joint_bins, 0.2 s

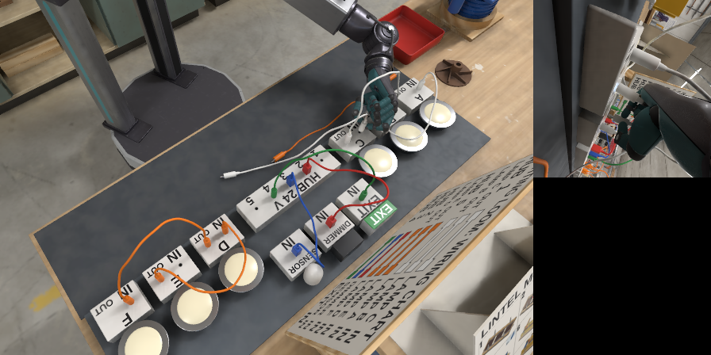R joints -2 71 255 -84 -68 29, 794 -193 71, -28 -91 -30, 95 -31 4, 0, tips 14 37 105, 19 57 103, 7 32 69, -7 29 63, -17 31 56. Torso joints 685. Base. Camera 847 -764 769, -22 43 -87, 88 48 1

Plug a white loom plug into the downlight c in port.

129 127 129 127 128 130 0 129 131 126 129 125 126 128 128 128 128 128 128 128 128 128 128 128 128 128
